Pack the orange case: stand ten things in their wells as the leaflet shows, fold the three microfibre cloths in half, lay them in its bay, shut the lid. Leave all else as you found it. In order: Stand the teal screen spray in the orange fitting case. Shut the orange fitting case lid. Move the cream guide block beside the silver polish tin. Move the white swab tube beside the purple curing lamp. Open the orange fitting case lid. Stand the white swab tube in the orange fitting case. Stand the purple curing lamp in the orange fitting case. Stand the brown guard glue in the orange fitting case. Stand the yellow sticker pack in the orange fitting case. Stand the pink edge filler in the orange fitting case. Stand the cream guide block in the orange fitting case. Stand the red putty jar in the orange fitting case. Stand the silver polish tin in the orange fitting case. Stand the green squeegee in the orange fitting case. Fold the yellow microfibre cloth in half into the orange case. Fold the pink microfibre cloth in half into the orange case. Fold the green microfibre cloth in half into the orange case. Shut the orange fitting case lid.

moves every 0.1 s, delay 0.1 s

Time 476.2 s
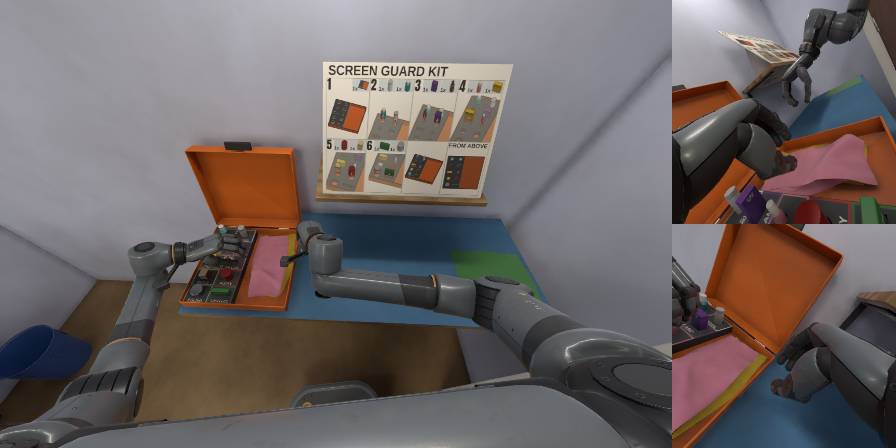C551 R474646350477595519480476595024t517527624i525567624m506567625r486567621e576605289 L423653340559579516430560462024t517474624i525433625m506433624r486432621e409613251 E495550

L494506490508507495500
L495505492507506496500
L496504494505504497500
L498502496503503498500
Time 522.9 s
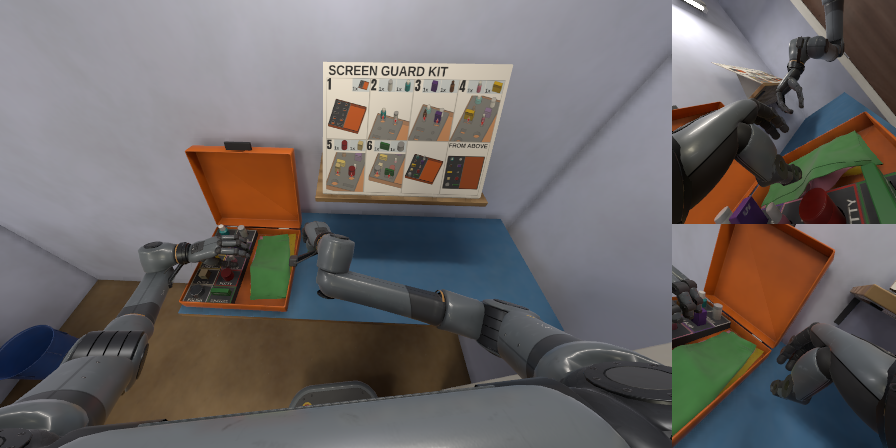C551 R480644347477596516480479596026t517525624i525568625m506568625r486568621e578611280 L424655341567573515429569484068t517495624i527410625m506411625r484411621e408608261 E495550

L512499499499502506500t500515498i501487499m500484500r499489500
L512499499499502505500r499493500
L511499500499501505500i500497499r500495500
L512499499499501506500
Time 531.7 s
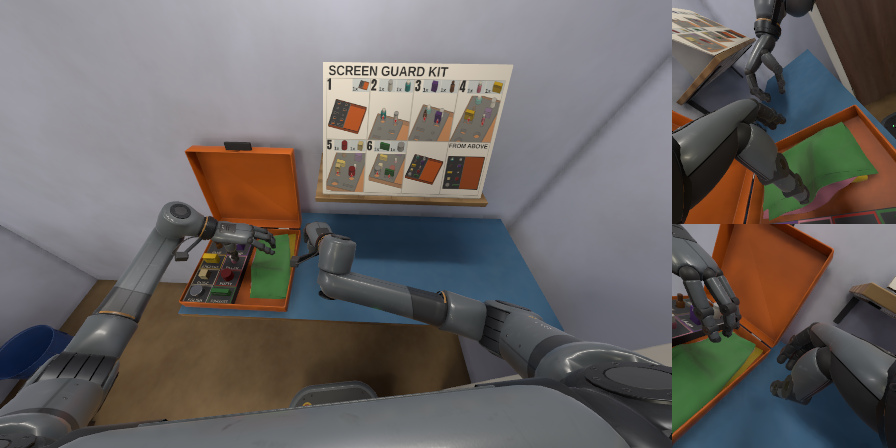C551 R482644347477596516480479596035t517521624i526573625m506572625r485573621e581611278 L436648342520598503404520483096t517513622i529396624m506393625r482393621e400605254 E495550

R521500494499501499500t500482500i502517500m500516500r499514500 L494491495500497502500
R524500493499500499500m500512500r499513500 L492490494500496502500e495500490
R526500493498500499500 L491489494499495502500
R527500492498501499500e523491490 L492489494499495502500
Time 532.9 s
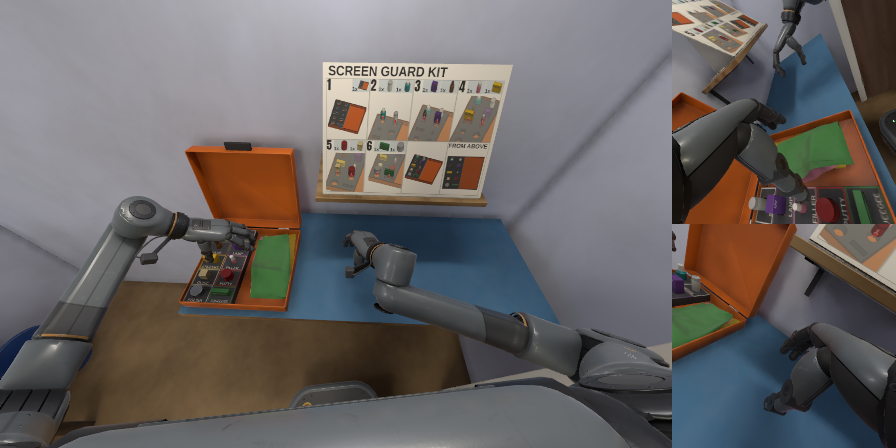C551 R514644338480597511482485597070t517503624i527590625m506590625r484590621e606600263 L426634334511599504407511465096t517513622i529396624m506393625r482393621e392601243 E495550

R509500498 L497496498500498501500
R505500499e504495501
hold
hold
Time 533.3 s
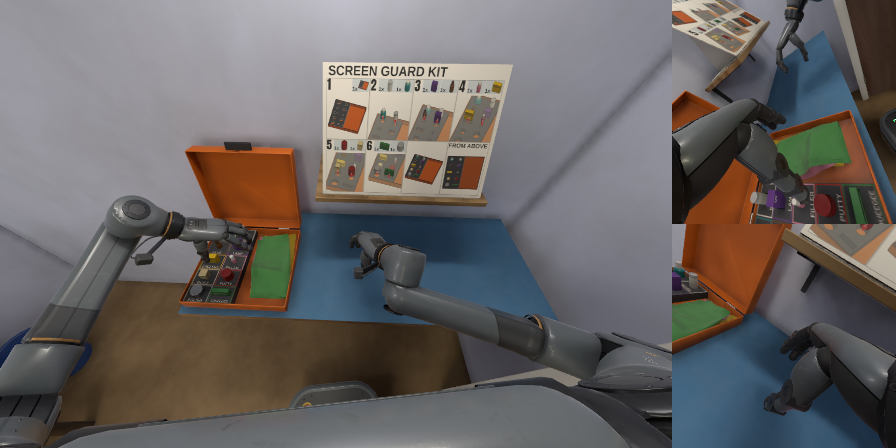C551 R517644337480597510482486597070t517503624i527590625m506590625r484590621e609598262 L425633334510599504408510463096t517513622i529396624m506393625r482393621e391601242 E495550

hold
hold
Lm500507500r500502500
Lm500530496r502521501
Li500498499m500554476r504552487
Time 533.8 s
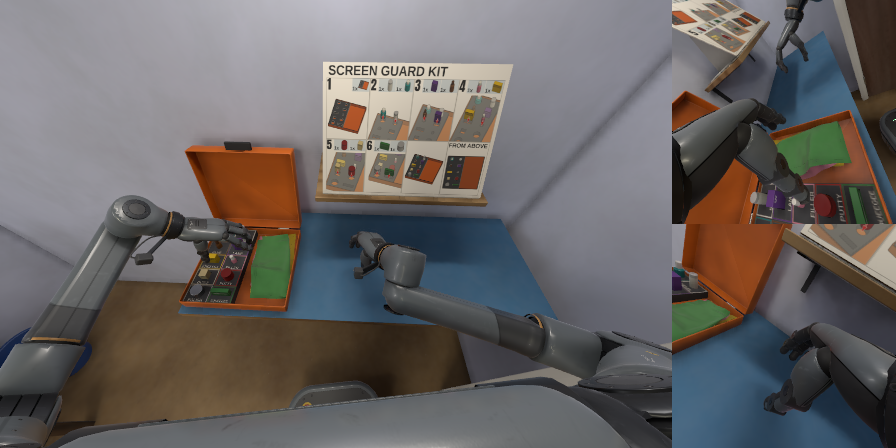C551 R517644337480597510482486597070t517503624i527590625m506590625r484590621e609598262 L425633334510599504408510463096t517513622i529396624m506403625r482398622e391601242 E495550

Lm500553460r505563458
Lm500533457r503543448
Lr501516459
Lm500503488r500502485
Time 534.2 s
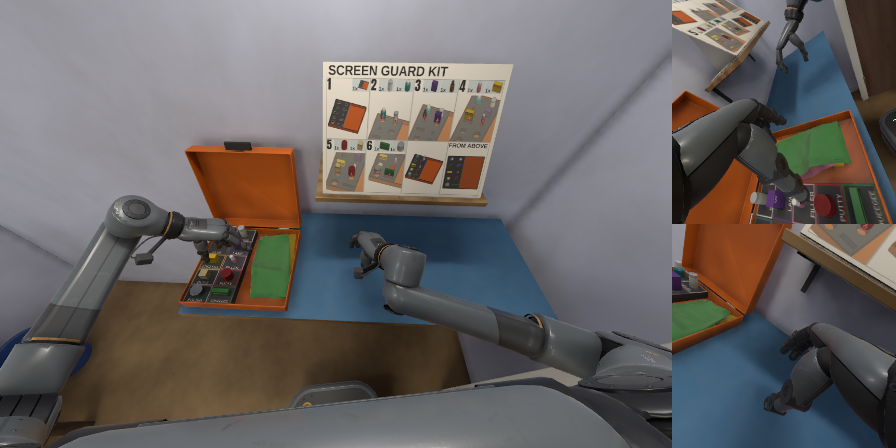C551 R517644337480597510482486597070t517503624i527590625m506590625r484590621e609598262 L425633334510599504408510463070t517513622i529399625m506455583r487460578e391601242 E495550

Lm500500495r500500494
Lm500500498
L501497502501500499500
L504492505504501497500
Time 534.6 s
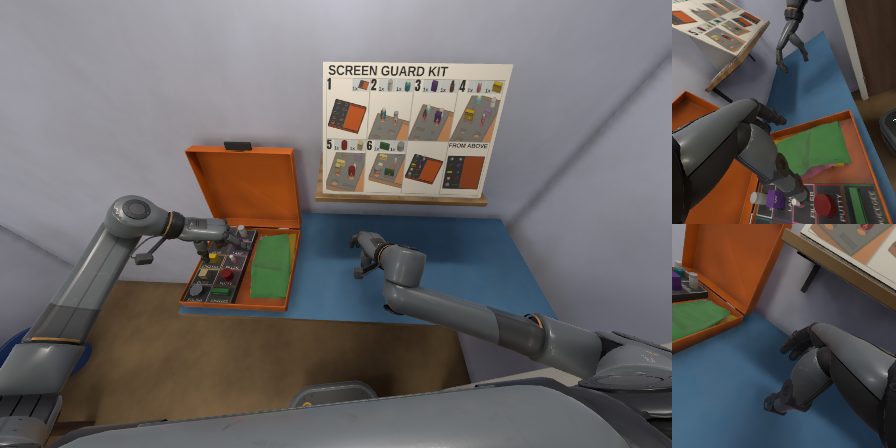C551 R517644337480597510482486597070t517503624i527590625m506590625r484590621e609598262 L425633334510599505408511463069t517513622i529399625m506456575r487460567e391601242 E495550

L508485510509501495500e498498499
L512476514514500493500e495494497
L515466517517499490500e494494496
L517457520520498487500e494494497
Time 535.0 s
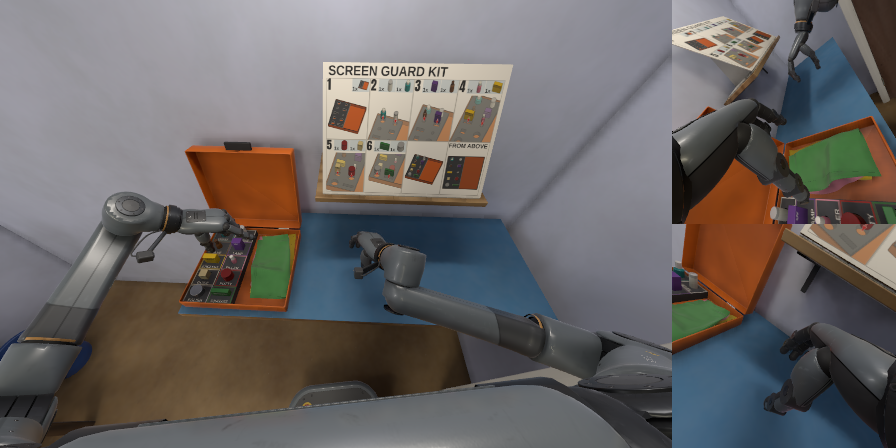C551 R517645337480597510482486597070t517503624i527590625m506590625r484590621e609598262 L430625339519596520409524467069t517513622i529399625m506456575r487460567e391600241 E495550

L517450522522497485500e493492496
L515443522523495484500e492491495
L512437522523492482500e492490495
L506435521522489481500e492490494
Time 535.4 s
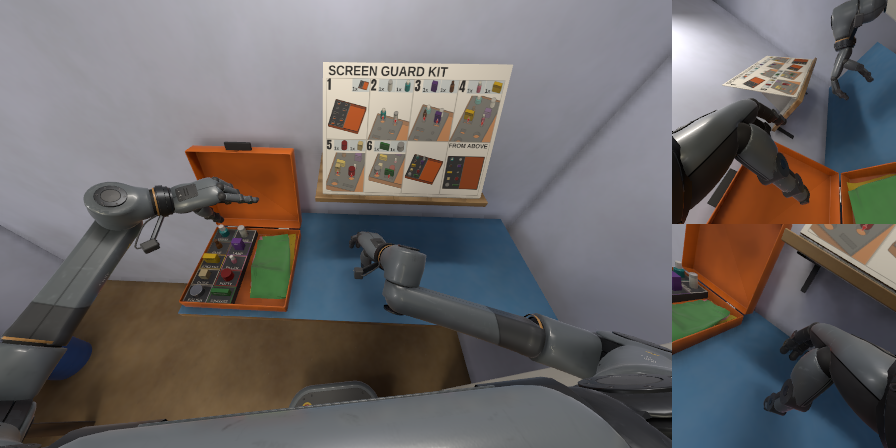C551 R517644337480597510482486597070t517503624i527590625m506590625r484590621e609598262 L438597351538575554422557475069t517513622i529399625m506456575r487460567e386595240 E495550

L498437520518485481500e492490493
L491445518513483481500e492489493
L485454518509481482500e492488494
L480468518503479484500e493489494
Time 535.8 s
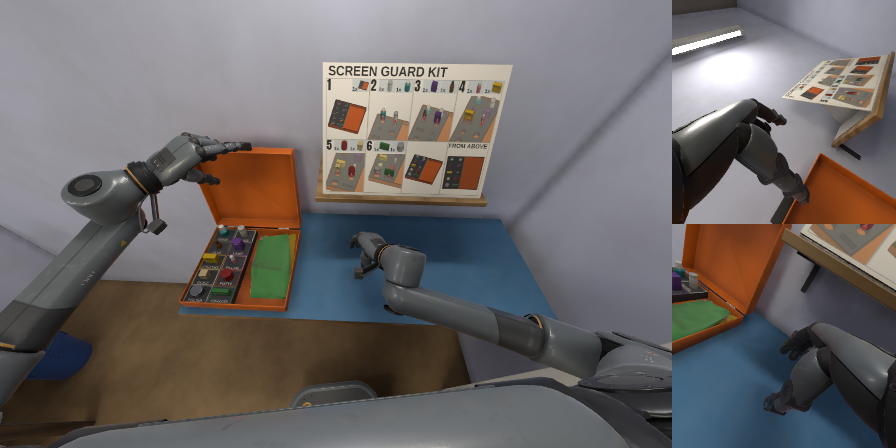C551 R517645337480597510482486597070t517503624i527590625m506590625r484590621e609598262 L435572361539551577447581473069t517513622i529399625m506456575r487460567e382589237 E495550

L477483517497478486500e493489494
L477497514492479489500
L479511510488481492500e494490495
L482520505485484495500e495490495
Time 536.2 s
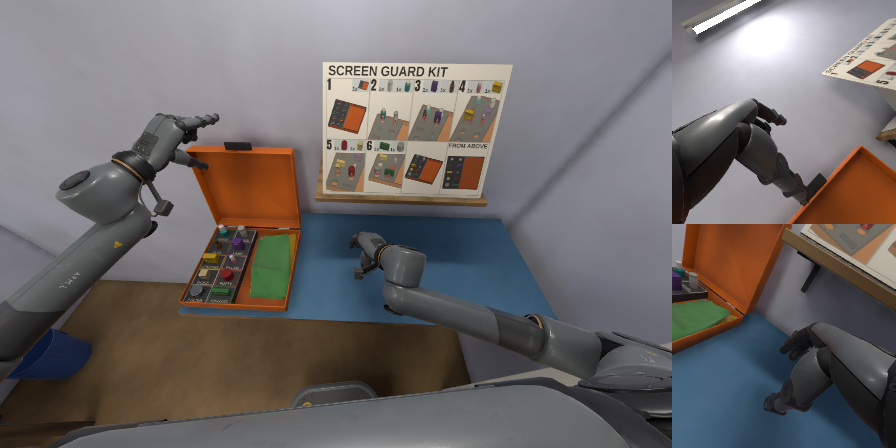C551 R517644337480597510482486597070t517503624i527590625m506590625r484590621e609598262 L424570367523554581473583452069t517513622i529399625m506456575r487460567e379584235 E495550

L487527501483487497500e495490496
L491530497482489499500e496491497
L493528494484492500500e497492497
L497525492486495501500e497493498
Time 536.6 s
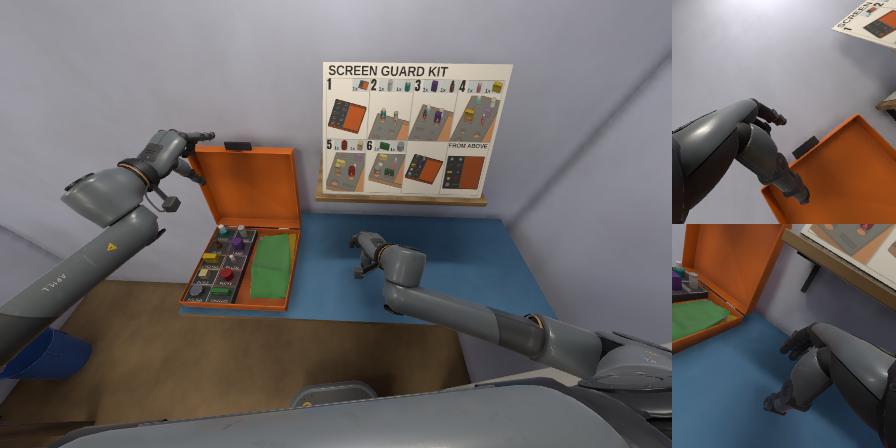C551 R517644337480597510482486597070t517503624i527590625m506590625r484590621e609598262 L420581366514571569484571431069t517513622i529399625m506456575r487460567e378581234 E495550

L498519493489496501500e498495499
L499511496493498501500e498495500
L500504498
hold
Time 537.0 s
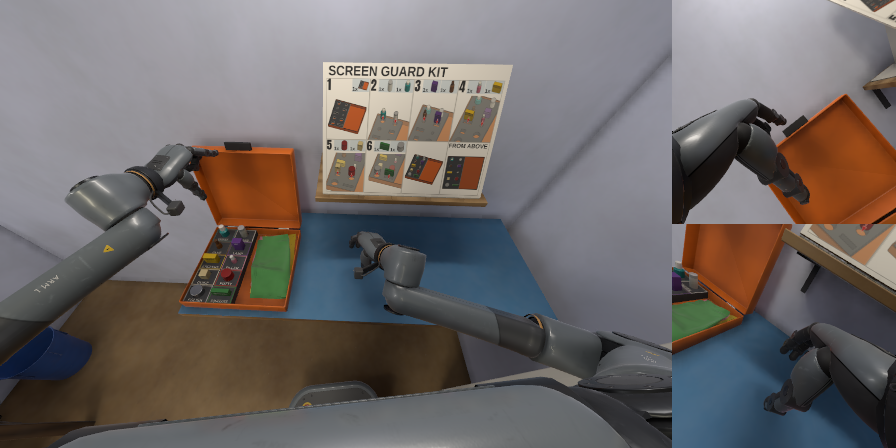C551 R517644337480597510482486597070t517503624i527590625m506590625r484590621e609598262 L419589363510580559487560421069t517513622i529399625m506456575r487460567e377578233 E495550

hold
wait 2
L500498503499500500500t500496501i500502500
L500495506498499500500t500491502i499507500
L501494509497500500500t500489502i499509500
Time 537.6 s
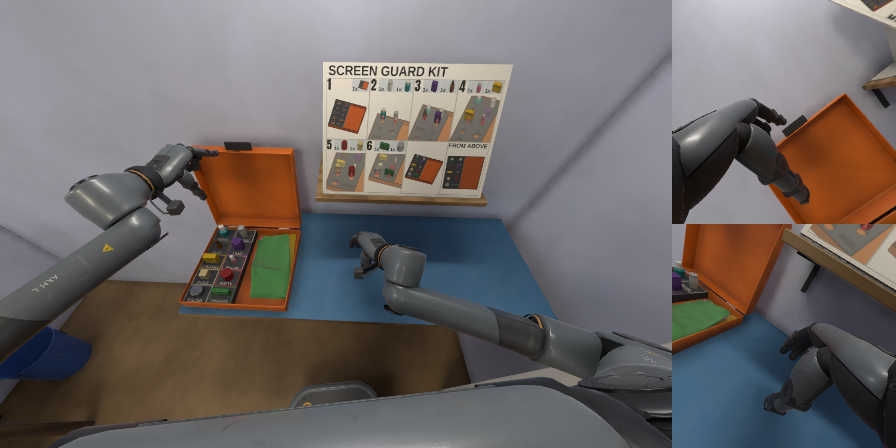C551 R517644337480597510482486597070t517503624i527590625m506590625r484590621e609598262 L419589364510580559487560421068t517512622i528400625m506456575r487460567e376577234 E495550

L501493512497500501500t500488501i499508499
L500491514496500501500t500488500i499508499
L501491514496500501500t500490500i499510500
L501491514496500501500t500490500i499511500
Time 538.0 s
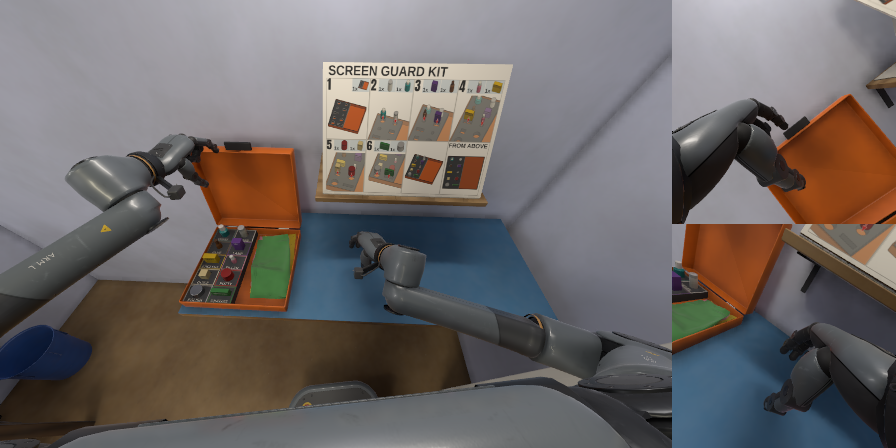C551 R517644337480597510482486597070t517503624i527590625m506590625r484590621e609598262 L419585369509584554486555418045t517496624i527412625m506456575r487460567e375570242 E495550

L501493515495500500500t500490500i499511500
L501493515495500500500t500491500i499511500
L501494515496500501500t500492500i500505500
L501495515496500501500t500493500i500505500
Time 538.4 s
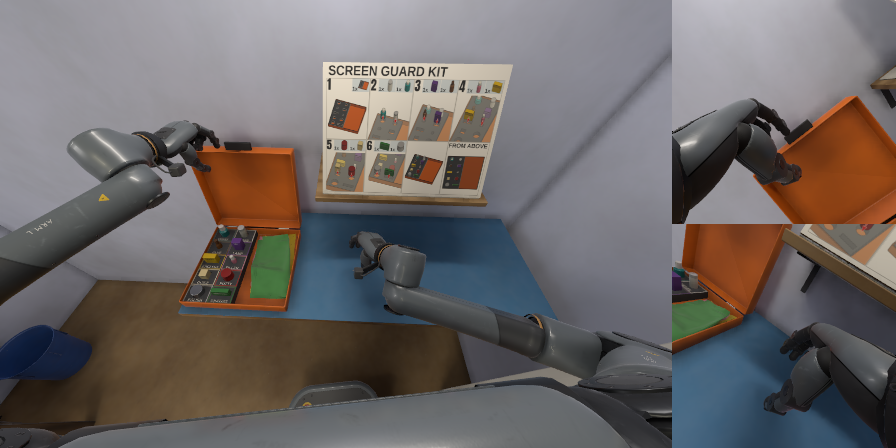C551 R517644337480597510482486597070t517503624i527590625m506590625r484590621e609598262 L419583375508587549486549414029t517486624i526424625m506456575r487460567e375567249 E495550

L502495515496500501500t500500499i500506499
L502496515496500501500t501491498i499515497m500500497r500500498
L501497515495500501500t500498500i500500499m500500499r500501500
L501497515495500500500t500493499i500503499r500500499
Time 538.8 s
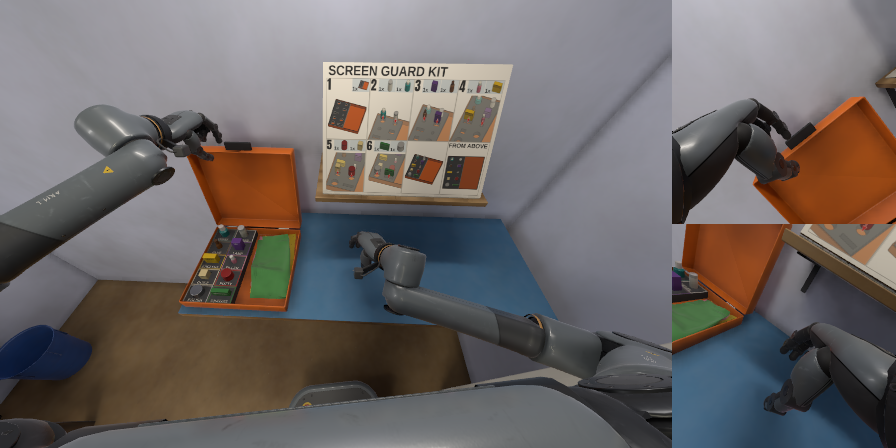C551 R517644337480597510482486597070t517503624i527590625m506590625r484590621e609598262 L419581382507590542485543411016t518479623i525436624m506456574r487460566e378564260 E495550

L501498515496500500500t499501501i501492502m500500502r500500501
L501499515496500501500m500500501
L500499516496499501500
L501500516495499501500
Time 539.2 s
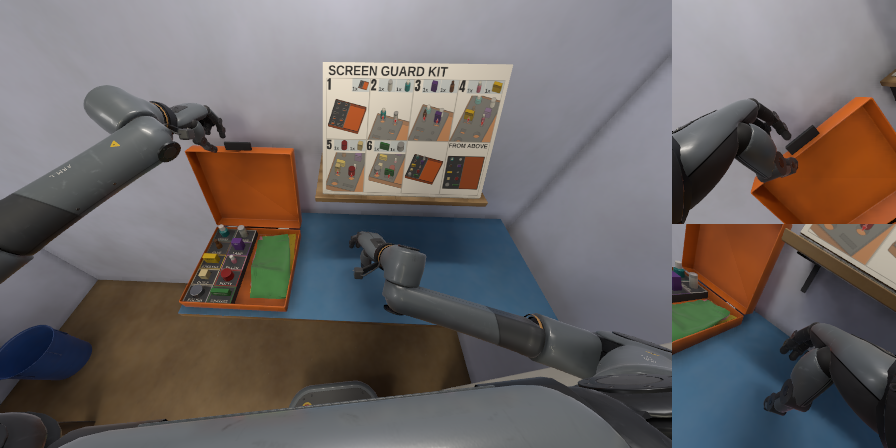C551 R517644337480597510482486597070t517503624i527590625m506590625r484590621e609598262 L420580389506593536485536408018t517478624i526430625m506456575r487460567e382564268 E495550

L502501515495500501500
L501502515496500501500
L501503515496500501500
L501503515495500501500
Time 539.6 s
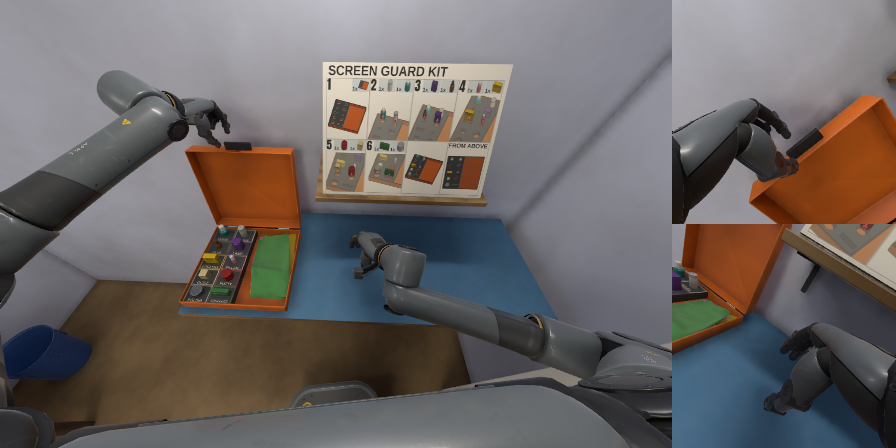C551 R517644337480597510482486597070t517503624i527590625m506590625r484590621e609598262 L420581395505595530485530406019t517478624i526429625m506456575r487460567e386563274 E495550

L501504515495500501500
L501504514496500501500
L501503511497500500500
L500502508498500500500
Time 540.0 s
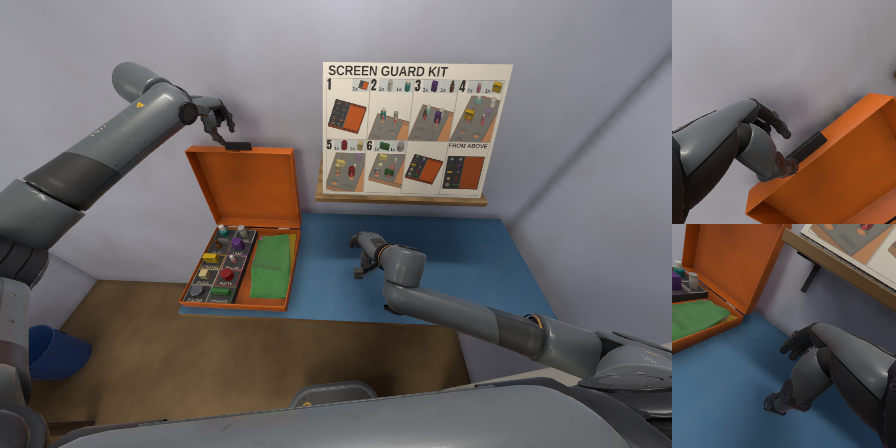C551 R517644337480597510482486597070t517503624i527590625m506590625r484590621e609598262 L420583402504597522484522404019t517478624i526429625m506456575r487460567e393561283 E495550

L500502505
hold
hold
hold
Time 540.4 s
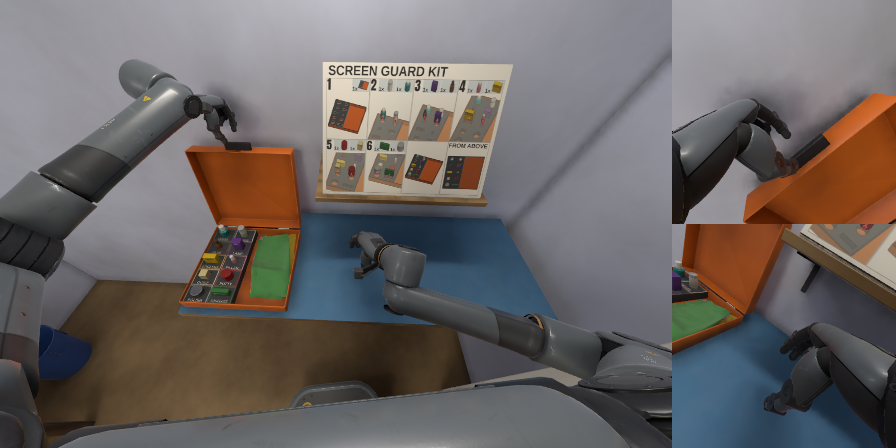C551 R517644337480597510482486597070t517503624i527590625m506590625r484590621e609598262 L420584404504598521484521404019t517478624i526429625m506456575r487460567e394561285 E495550

hold
L500503500498500501500
L500507500497500501500
L500511501496500501500
L500514502494500501500
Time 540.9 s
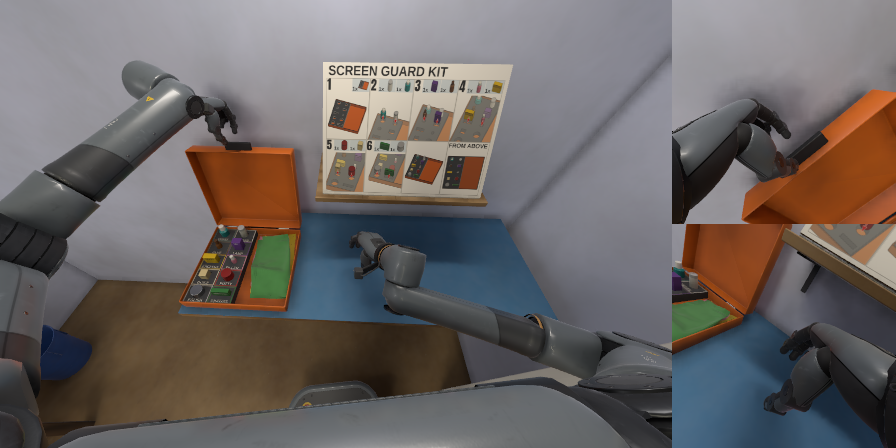C551 R517644337480597510482486597070t517503624i527590625m506590625r484590621e609598262 L420586404503598518484518403019t517478624i526429625m506456575r487460567e395561286 E495550

L501513502494500501500
L501511501496500500500
L500508500497500500500
L500505500
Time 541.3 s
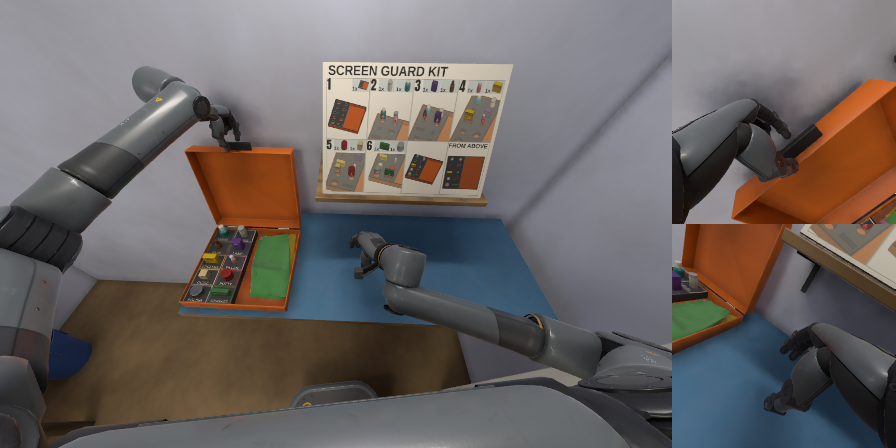C551 R517644337480597510482486597070t517503624i527590625m506590625r484590621e609598262 L420591404502599510484510402019t517478624i526429625m506456575r487460567e397561288 E495550

L500502500499500501500
hold
hold
Lt500496500i500505500
Lt500493500i499507500
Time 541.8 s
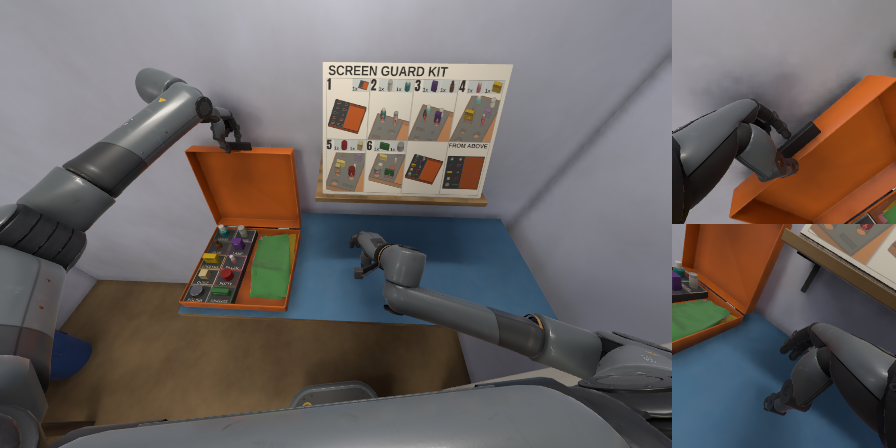C551 R517644337480597510482486597070t517503624i527590625m506590625r484590621e609598262 L420592404501600509484509402019t517478624i526429625m506456575r487460567e398562289 E495550

hold
Lt500494500i499506500
Lt500499499i500503499
Lt500494498i499509497m500500499r500500499
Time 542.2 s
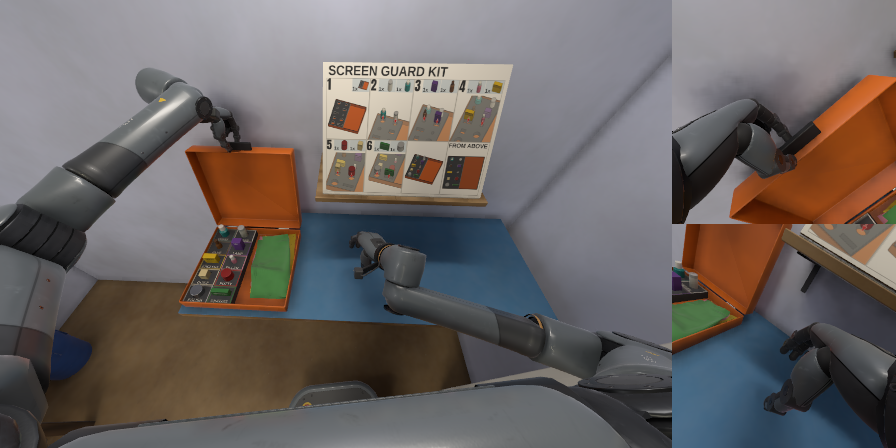C551 R517644337480597510482486597070t517503624i527590625m506590625r484590621e609598262 L420592404501600509484509402009t517472624i525436625m506456575r487460567e399562289 E495550

Lt500498500i500501500m500500501r500500501
Lm500500501r500500501
Li500497501r500500501
hold
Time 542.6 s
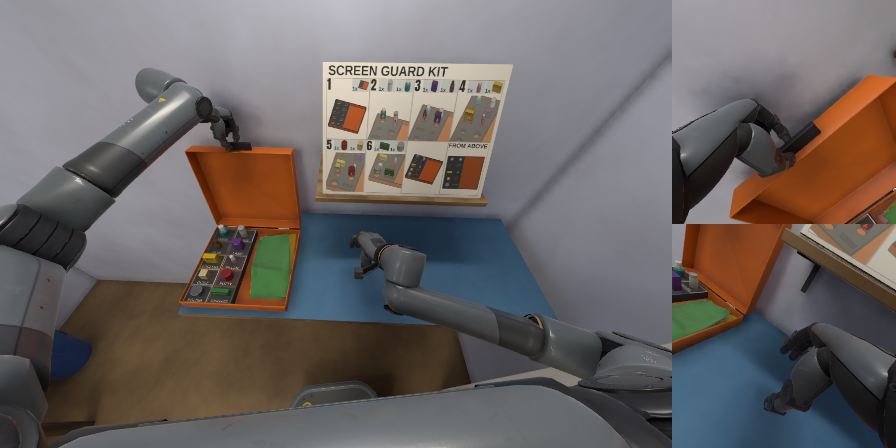C551 R517644337480597510482486597070t517503624i527590625m506590625r484590621e609598262 L420592404501600509484509402005t517469624i525438625m506456576r487460567e399562289 E495550

Lm500500499r500500499
L500500499
L500499495501500499500
L499498490503500499500
L498497484504500499500e481501481
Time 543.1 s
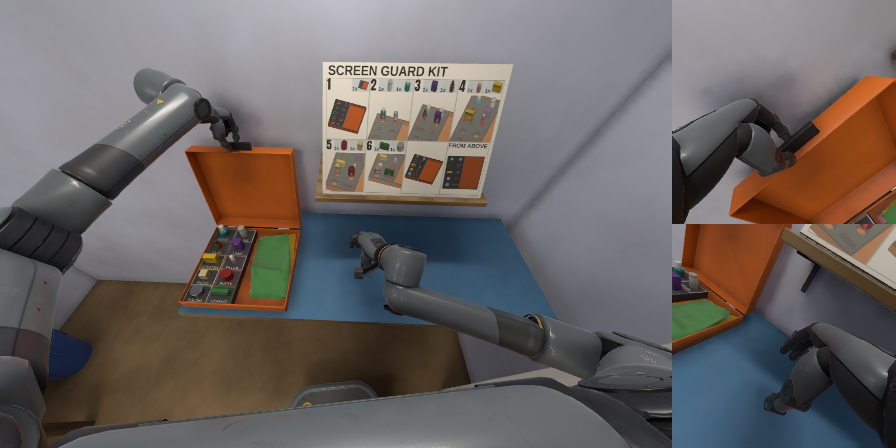C551 R517645337479597510482486597070t517503624i527590625m506590625r484590621e609598262 L420592402502599511484511402006t517469624i525437625m506456575r487460566e396562286 E495550

L498495478505500499500
L498496473507500499500i500502500
L498497471508500499500
L498498470507500499500i500502499
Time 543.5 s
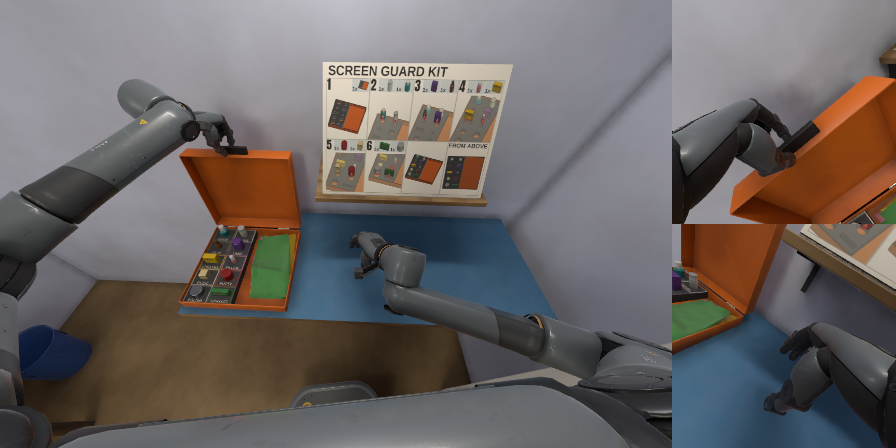C551 R517644337479597510482486597070t517503624i527590625m506590625r484590621e609598262 L420590391503598521484521403006t517469624i525437625m506456575r487460566e386564274 E495550

L498499470507500498500i500502499
L498500471507500498500
L498502471507500499500
L498503470507500499500
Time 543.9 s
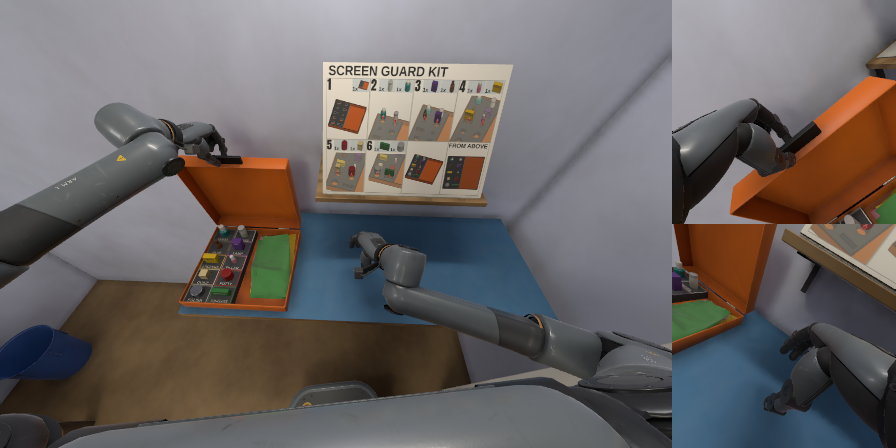C551 R517644337479597510482486597070t517503624i527590625m506590625r484590621e609598262 L419590379505595532485532406005t517469624i525439625m506456575r487460566e378564258 E495550

L498504470508500498500
L498505471508500499500i500499500
L499507472507501499500
L499508472507501498500
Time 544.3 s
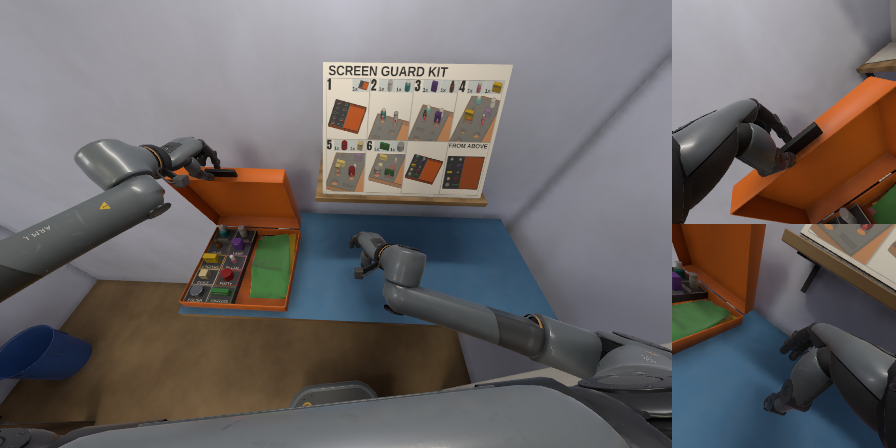C551 R517644337479597510482486597070t517503624i527590625m506590625r484590621e609598262 L419592366507590543486543411005t517469624i525438625m506456575r487460566e374564242 E495550

L498509472507500499500
L498511472507500499500
L498513473507500498500
L498514473508500498500
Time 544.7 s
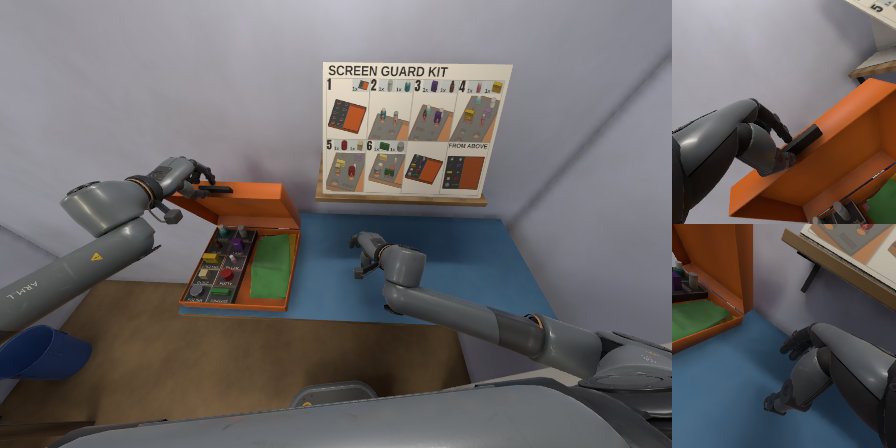C551 R517644337479597510482486597070t517503624i527590625m506590625r484590621e609598262 L418596354509585552486553416005t517469624i525438625m506456575r487460566e374571227 E495550

L498515473508500499500
L498516474508500499500
R500500500 L497517474508499499500
L497518475508499499500
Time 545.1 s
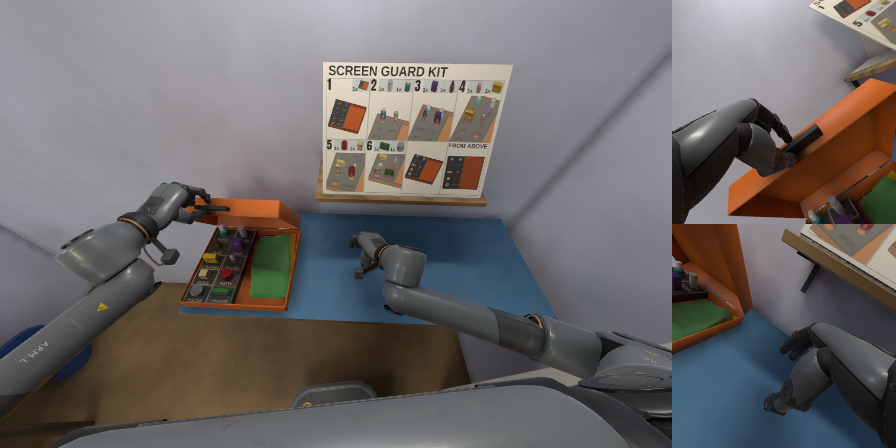C551 R517644337480597510482486597070t517503624i527590625m506590625r484590621e609598262 L418602343510577563488564424006t517469624i525438625m506456575r487460566e384586209 E495550

L498519476508500499500
L499520476508500498500t500499499
L499521477508500498500
L499521478509501498500
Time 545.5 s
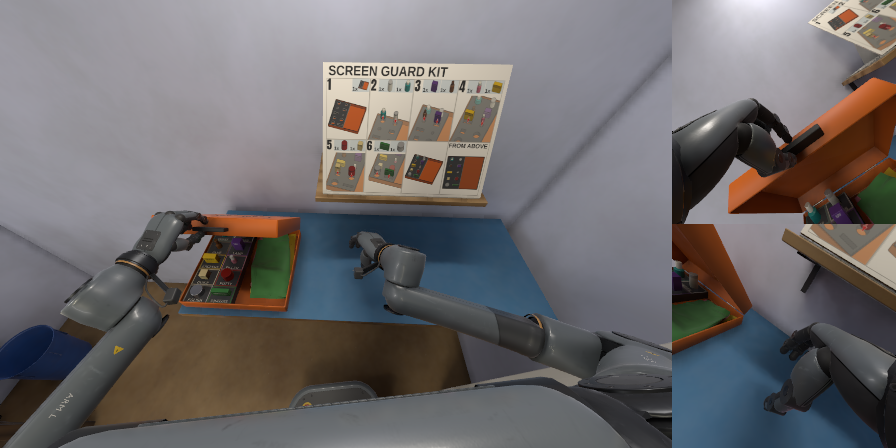C551 R517644337480597510482486597070t517503624i527590625m506590625r484590621e609598262 L417610332511568572490573433006t517470624i525438625m506456575r487460566e400598194 E495550

L499522478509501498500
L499523479508500499500t500497499
L500523481508500499500
L500524481508500498500t499497500
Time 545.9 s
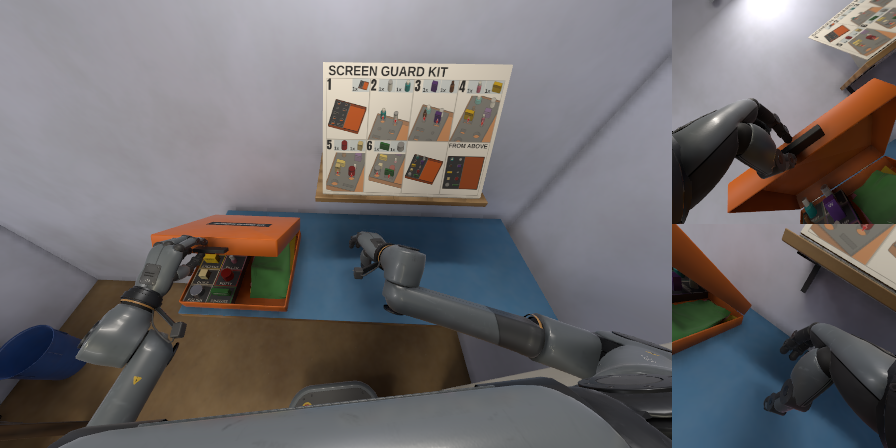C551 R517644337480597510482486597070t517503624i527590625m506590625r484590621e609598262 L417618324512559580490581442007t517470623i525438625m506456575r487460566e413603187 E495550

L500525482509500498500
L500524483509501498500t500497500
L499525484508501498500
L499526485508500498500e519508502
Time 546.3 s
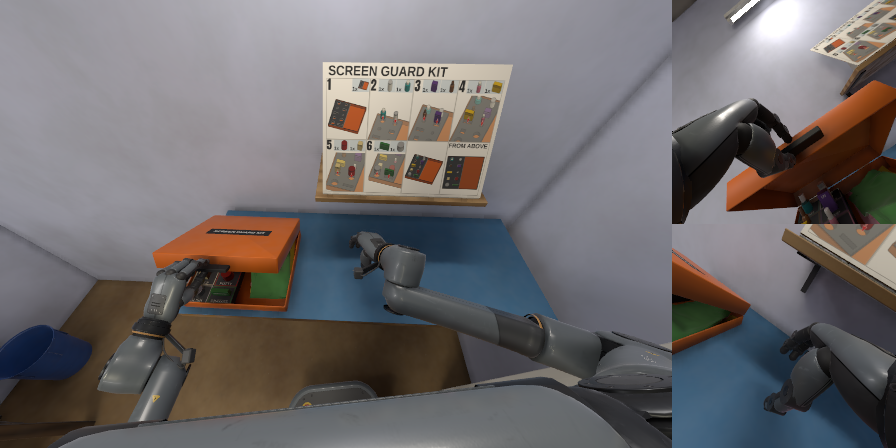C551 R517644337480597510482486597070t517503624i527590625m506590625r484590621e609598262 L417629316514546588493589455006t516470624i525438625m506456575r487460566e428607183 E495550

L500526486508500499500t501496499e517509505
L500527487508500499500
L500527488509500498500
L500527490509501498500
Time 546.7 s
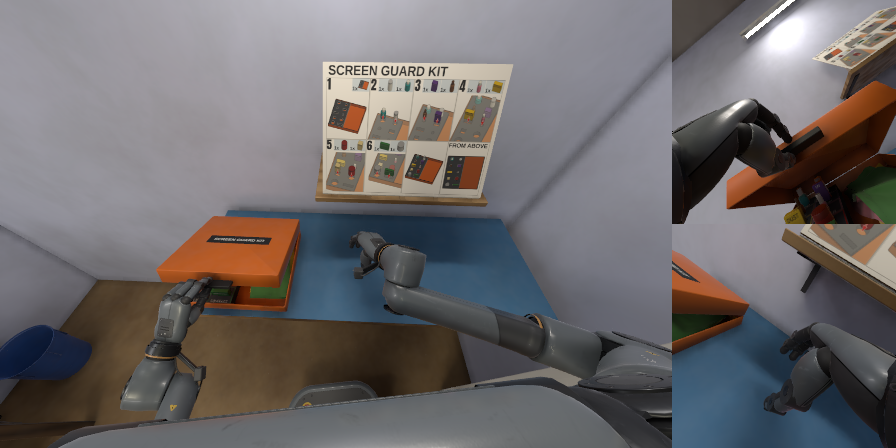C551 R517644337480597510482486597070t517503624i527590625m506590625r484590621e609598262 L416639311515535592495594465006t516469624i525438625m506456575r487460566e434610184 E495550

L500527491508501499500
L500524492507500499500
L500521494506500499500
L500516496505500499500t502496499
